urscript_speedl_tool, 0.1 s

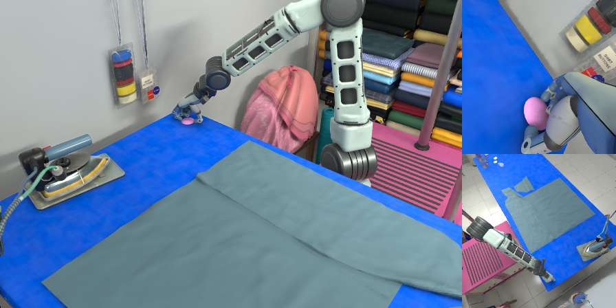R -145 744 1282, 0 100 0, -95 0 33, 26, tips 13 12 91, 13 66 91, 5 37 62, -8 34 56, -18 33 50. Camera 742, 0 56 83, 100 0 0

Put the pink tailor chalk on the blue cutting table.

speedl(in_tool([0.000, 0.000, 0.000, 0.00, 0.00, 0.00]), a=5)
rq_move(193)
set_thumb([0.000, 0.000, 0.000])
set_index([0.000, 0.000, 0.000])
set_middle([0.000, 0.000, 0.000])
set_ring([0.000, 0.000, 0.000])
set_little([0.000, 0.000, 0.000])
